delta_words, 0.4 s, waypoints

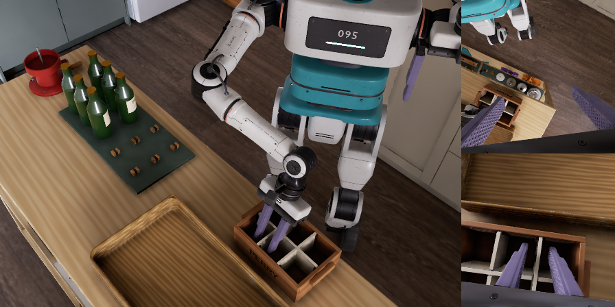R 89 1074 641, -26 94 -22, -65 0 76, 40. L 438 680 744, 0 100 0, 97 0 -24, 128. Base. Camera 1140, 0 75 66, 100 0 0

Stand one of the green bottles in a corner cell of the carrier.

R left 3 up 85 away 2 L right 0 B500500500
